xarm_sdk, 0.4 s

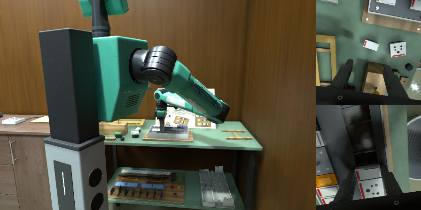R 490 -43 61, 0 0 -100, -94 -34 0, 45. L 524 163 158, 0 0 -100, -94 -34 0, 56. Base. Camera -627 -611 459, 87 46 -20, 47 -88 -2
right.set_servo_cartesian([490.4, -43.2, 60.7, -180.0, 0.0, -70.4])
right.set_gripper_position(349)
left.set_servo_cartesian([523.6, 163.1, 157.9, 179.9, 0.1, -70.3])
left.set_gripper_position(432)
base.move(0.0, 0.0, 0.0)

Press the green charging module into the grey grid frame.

right.set_servo_cartesian([490.3, -43.9, 64.8, -180.1, 0.1, -70.4])
right.set_gripper_position(432)
left.set_servo_cartesian([523.9, 163.1, 157.6, 179.9, 0.2, -70.4])
